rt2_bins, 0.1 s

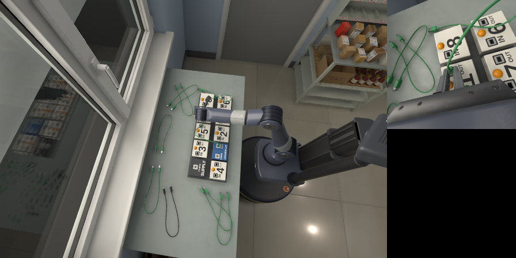R 573 -183 845, -1 -57 -82, -100 1 0, 12. Base. Camera 557 402 1935, 5 -38 -93, -99 -13 -1

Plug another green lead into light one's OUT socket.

0 128 128 125 128 128 128 255 128 128 128
